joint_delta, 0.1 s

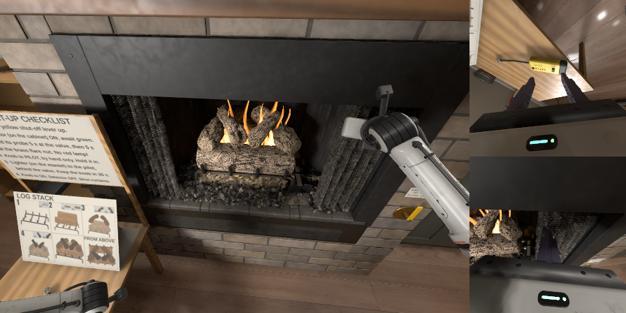R joints 48 29 -35 84 8 -65 -138, 742 -308 1008, 84 -20 -50, -22 -97 1, 0. L joints 27 54 -86 86 36 -76 20, 231 475 595, -20 52 -83, -60 -73 -31, 70. Torso joints 387. Base. Head 6 40. Camera 154 8 1366, 76 7 -64, 10 -100 0

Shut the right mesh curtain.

R512458473502482483516501 L520552536586491503543500 B500500500
